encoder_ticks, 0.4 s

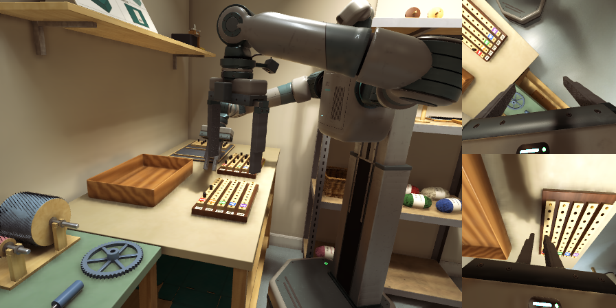R joints 67 32 -76 110 67 -72 12, 602 -24 886, 20 39 -90, -89 47 0, 25. L joints 98 62 -85 92 -86 101 -119, 603 460 1065, 0 -1 -100, -50 87 0, 128. Torso joints 711. Base. Camera 708 1022 1229, -17 -95 -26, -99 16 5
2815,2412,1180,3296,2807,1229,2190,25,3158,2751,1077,3099,1073,3197,697,128,711,0,0,2048

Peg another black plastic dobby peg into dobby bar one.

2784,2572,1213,3380,2770,1230,2313,25,3157,2751,1077,3098,1072,3195,696,128,712,0,0,2048
